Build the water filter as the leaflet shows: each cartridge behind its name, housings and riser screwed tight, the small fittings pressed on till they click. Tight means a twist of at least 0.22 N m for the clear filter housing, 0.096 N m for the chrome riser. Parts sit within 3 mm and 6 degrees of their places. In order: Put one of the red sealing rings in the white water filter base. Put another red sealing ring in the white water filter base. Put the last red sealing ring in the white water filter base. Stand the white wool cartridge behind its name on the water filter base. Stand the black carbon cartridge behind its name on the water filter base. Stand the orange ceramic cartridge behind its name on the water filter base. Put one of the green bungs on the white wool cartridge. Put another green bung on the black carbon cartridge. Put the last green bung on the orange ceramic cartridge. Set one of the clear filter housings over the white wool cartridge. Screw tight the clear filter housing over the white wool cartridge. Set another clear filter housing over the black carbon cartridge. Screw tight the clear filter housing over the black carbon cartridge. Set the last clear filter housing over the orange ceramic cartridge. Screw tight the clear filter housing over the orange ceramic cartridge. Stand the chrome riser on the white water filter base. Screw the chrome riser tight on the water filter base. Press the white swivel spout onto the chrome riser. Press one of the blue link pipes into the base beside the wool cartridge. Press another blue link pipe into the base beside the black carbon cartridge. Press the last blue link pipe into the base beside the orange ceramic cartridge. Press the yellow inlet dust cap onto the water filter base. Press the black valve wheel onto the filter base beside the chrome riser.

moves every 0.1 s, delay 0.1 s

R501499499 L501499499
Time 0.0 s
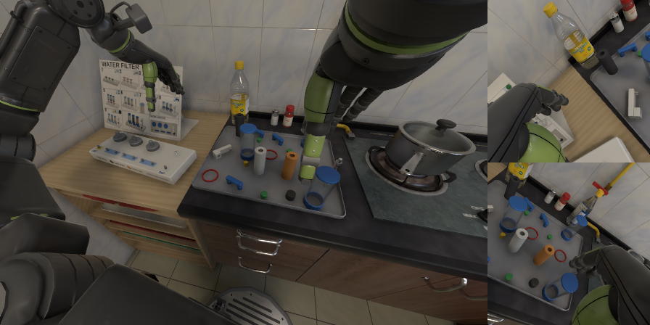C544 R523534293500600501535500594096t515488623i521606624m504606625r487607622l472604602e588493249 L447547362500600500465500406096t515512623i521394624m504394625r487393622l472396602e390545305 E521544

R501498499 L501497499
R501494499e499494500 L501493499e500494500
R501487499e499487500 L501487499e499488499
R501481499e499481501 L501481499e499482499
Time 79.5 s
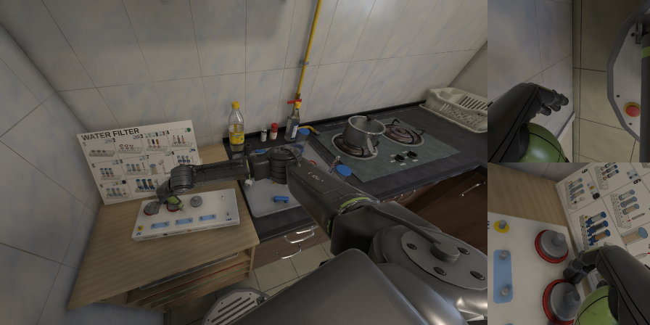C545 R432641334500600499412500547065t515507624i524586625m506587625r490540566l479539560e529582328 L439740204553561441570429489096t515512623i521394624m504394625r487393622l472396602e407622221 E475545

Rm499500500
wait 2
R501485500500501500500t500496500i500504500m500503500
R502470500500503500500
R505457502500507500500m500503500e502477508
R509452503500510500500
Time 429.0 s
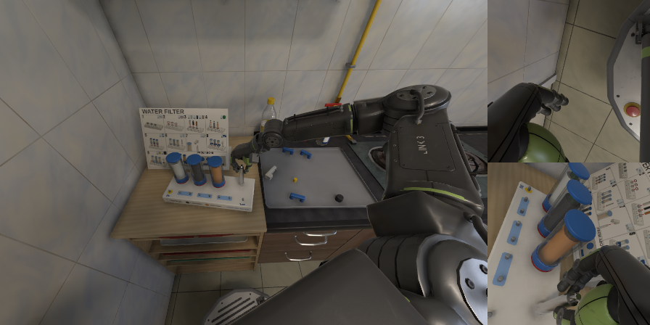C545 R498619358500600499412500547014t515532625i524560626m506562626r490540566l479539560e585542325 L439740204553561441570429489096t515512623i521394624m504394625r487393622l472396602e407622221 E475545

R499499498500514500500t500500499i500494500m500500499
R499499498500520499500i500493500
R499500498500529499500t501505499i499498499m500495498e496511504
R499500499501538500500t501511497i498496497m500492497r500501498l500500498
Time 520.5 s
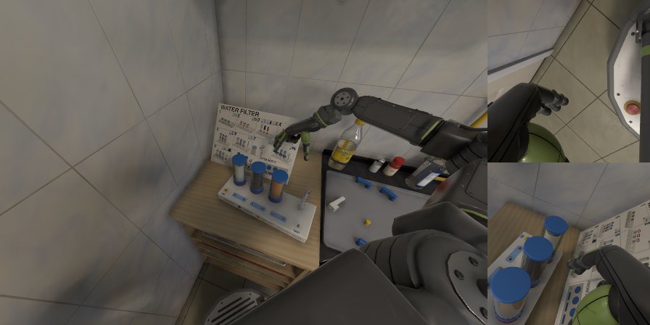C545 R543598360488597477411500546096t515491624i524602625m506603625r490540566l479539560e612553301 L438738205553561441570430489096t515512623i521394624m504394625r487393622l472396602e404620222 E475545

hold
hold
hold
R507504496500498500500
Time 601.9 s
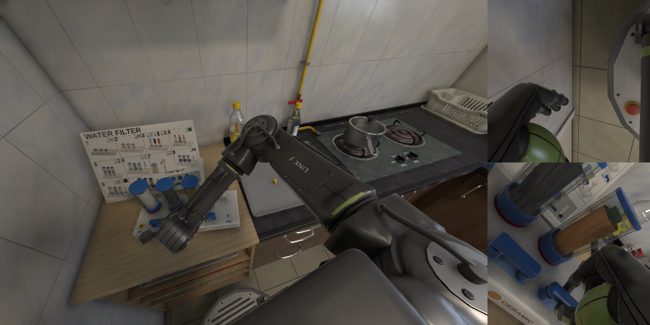C545 R466638319522596515486488598007t516533624i515565625m507545562r490543556l478542551e512559328 L439739205553561441570429489096t515512623i521394624m504394625r487393622l472396602e405620222 E475545

R501498501t499487500i500510500m500499505r500500503l500499501
Rt499486500i500505500m500498507r500499504l501498505
Rt500492501i500501500m500499507r500498507l500499504
Rt500498501m500500506l501499505
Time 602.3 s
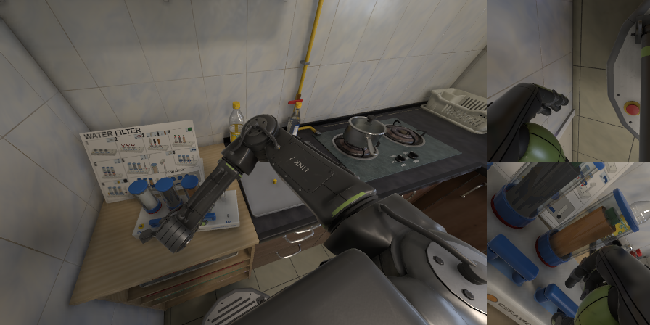C545 R466638320522596515486488598022t515521623i515573625m507543568r490542560l478540554e512559327 L439738205553561441570429489096t515512623i521394624m504394625r487393622l472396602e405620222 E475545

Rt500501501r500500503l500499504
Rm500500503r500500502l501499503
Rr500500502l500500502
R501496499
R501485499r500499501
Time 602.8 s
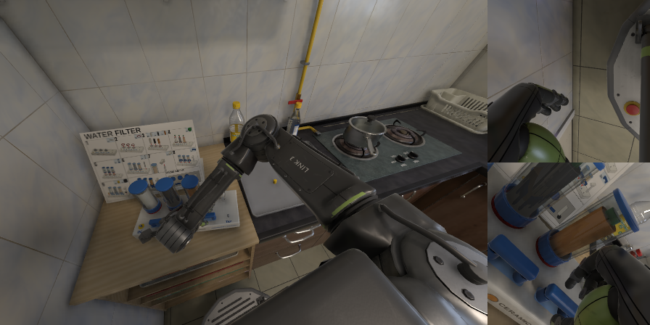C545 R466638320522596515486488598022t515521625i515572625m507543574r490541565l478539559e512559327 L439738205553561441570429489096t515512623i521394624m504394625r487393622l472396602e405620222 E475545

R501473499
R502460499500501500500
R502451499e508469503
R502447500500502500500e508462501
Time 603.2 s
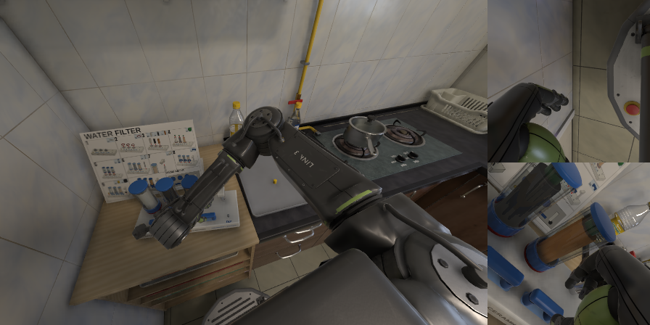C545 R466624319522596516486487598022t515521625i515572625m507543574r490540566l478539559e515549329 L439739205553561441570429489096t515512623i521394624m504394625r487393622l472396602e405620222 E475545

R504446502499504500500e508451496
R510450507499507500500e511446492
R517456511498510499500e519458496
R524470517498511499500e527477503
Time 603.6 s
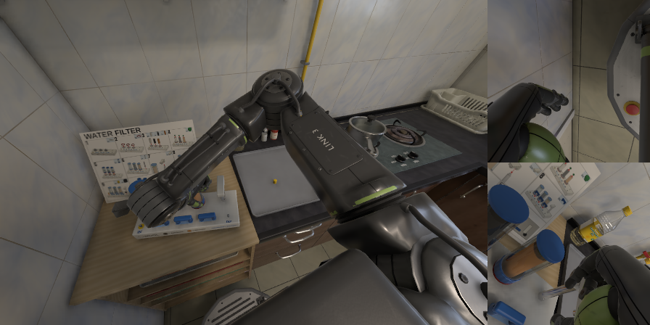C545 R469603321523596513493488599022t515521625i515572625m507543574r490540566l478539559e521529327 L439738205553561441570429489096t515512623i521394624m504394625r487393622l472396602e405620222 E475545

R531486523498511500500e530483504
R537503528498511500500e532489505
R540514530498511500500e534501508
R541523529498510500500e533512510
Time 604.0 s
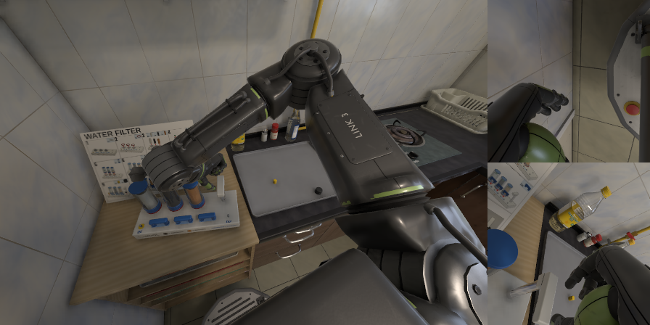C545 R480598330525597507507491599022t515521625i515572625m507543574r490540566l478539559e531525328 L439739205553561441570429489096t515512623i521394624m504394625r487393622l472396602e405620222 E475545

R540526528498509500500
R540527529499509500500
R539528528499509500500
R539529528499509500500
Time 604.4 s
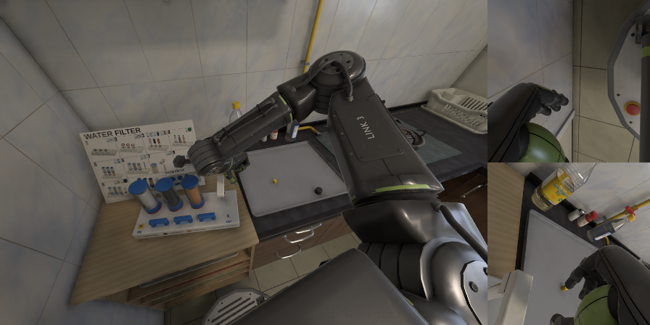C545 R497609342525597500522494597022t515521625i515572625m507543574r490540566l478539559e546531332 L439738205553561441570429489096t515512623i521394624m504394625r487393622l472396602e405620222 E475545

R539528528499508500500
R539528528499508500500
R539528528499508500500e531526500
R539528527499507500500e532527498
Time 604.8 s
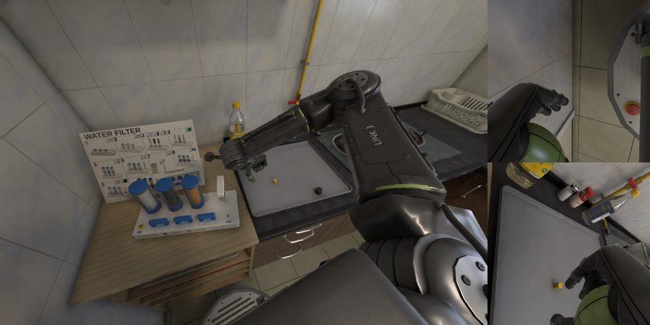C545 R515624356525597494536497593022t515521625i515572625m507543574r490540566l478539559e562542333 L439738205553561441570429489096t515512623i521394624m504394625r487393622l472396602e405620222 E475545

R538528527499506501500e530528496
R536526526500505501500e525525495
R534524524500505500500
R527519519500504500500
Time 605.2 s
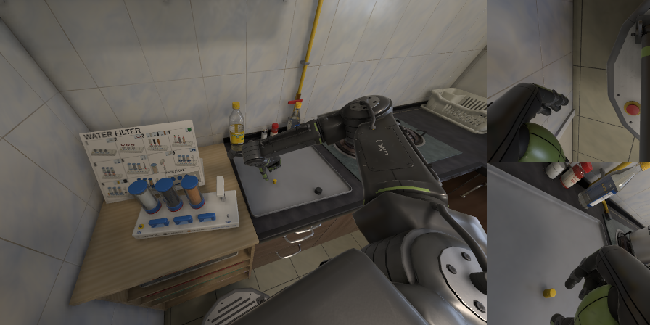C545 R531636367523597490544499590022t515521625i515572625m507543574r490540566l478539559e573553331 L439738205553561441570429489096t515512623i521394624m504394625r487393622l472396602e405621221 E475545

R519513513
R510506506500501500500
hold
hold
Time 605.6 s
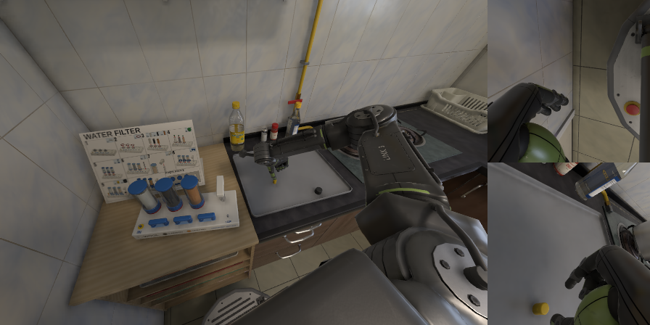C545 R538641372523597488547499588022t515521625i515572625m507543574r490540566l478539559e575555331 L438738205553561441570429489096t515512623i521394624m504394625r487393622l472396602e405620221 E475545

hold
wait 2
R498499499
hold
hold
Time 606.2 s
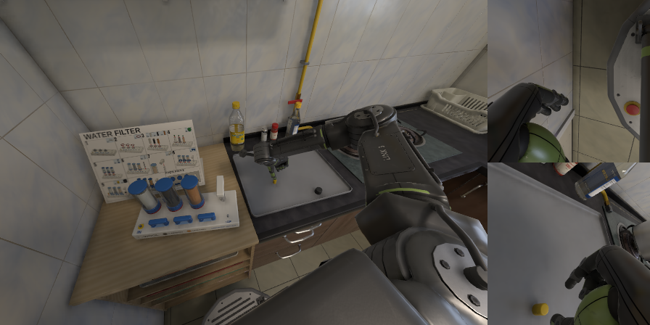C545 R537641372523597488547499588022t515521625i515572625m507543574r490540566l478539559e575555331 L438738205553561441570429489096t515512623i521394624m504394625r487393622l472396602e405620222 E475545

hold
R499504494
R497510490500500501500
R497514492
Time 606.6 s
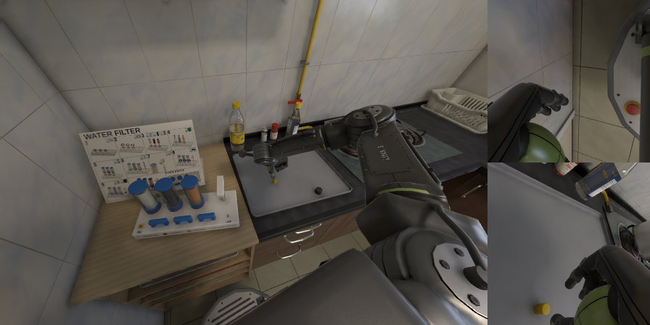C545 R537643371523597488547499588022t515521625i515572625m507543574r490540566l478539559e574556331 L438738205553561441570429489096t515512623i521394624m504394625r487393622l472396602e405620222 E475545

R499515497
R500515499
R500512499
R500506499
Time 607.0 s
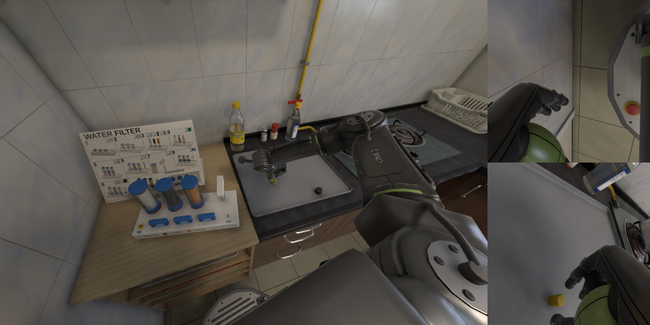C545 R536649370522597488547500588022t515521625i515572625m507543574r490540566l478539559e573560331 L438738205553561441570429489096t515512623i521394624m504394625r487393622l472396602e405620222 E475545

R500501499
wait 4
R501499499
hold
hold
hold
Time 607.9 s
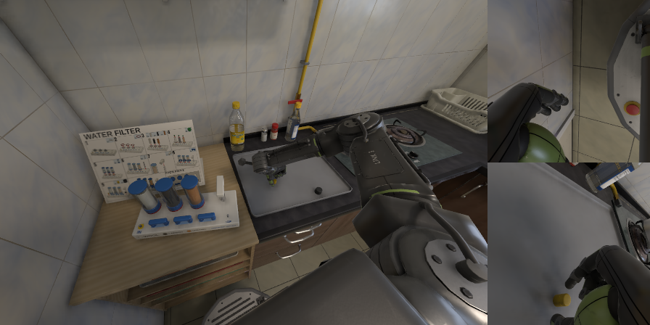C545 R537651370522597488547500588022t515521625i515572625m507543574r490540566l478539559e573560331 L438738205553561441570429489096t515512623i521394624m504394625r487393622l472396602e405620222 E475545

R501498499t500505500i500497501
R502498499
Rt500505500i500495500
Rt500505500i500493500
Rt500505500i500493500
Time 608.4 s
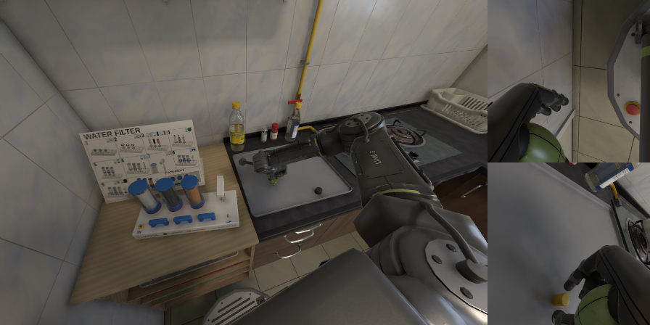C545 R537650370522597488547500588013t515527625i515567626m507543574r490540566l478539559e573560331 L438738205553561441570429489096t515512623i521394624m504394625r487393622l472396602e405620222 E475545

Rt500505500i500494500
Rt500504500i501493500
Rt500505500i501493500
Rt500503500
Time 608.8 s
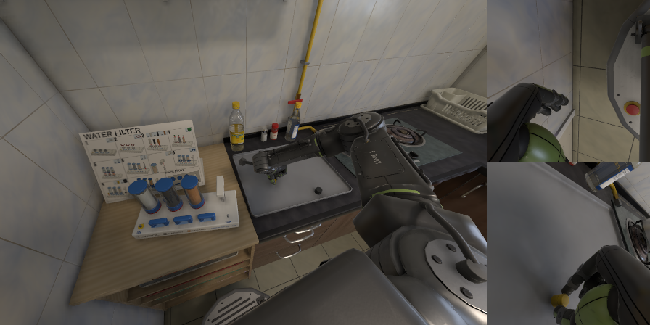C545 R537650370522597488547500588005t515532625i516560626m507543574r490540566l478539559e573560331 L438738205553561441570429489096t515512623i521394624m504394625r487393622l472396602e405620222 E475545

Rt500507498i501493497m500500499
Rt501513495i502487494m500500497r500500497l501500498
Rt502518493i503483492
R500497499i503484494m500500497r500500497l501500497
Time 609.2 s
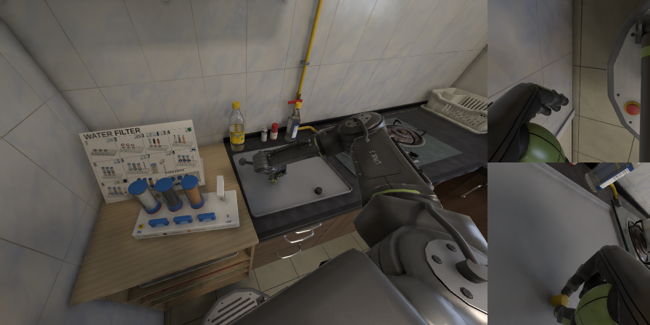C545 R537650370522597488547500588003t515533624i516558625m507543572r490540564l479539558e573560331 L438738205553561441570429489096t515512623i521394624m504394625r487393622l472396602e405620222 E475545

R500487498i503484494m500500497r500500497
R499474498500498500500m500500497l501500498
R498461498500495500500m500500497r500500497l500500498
R496453497500493500500
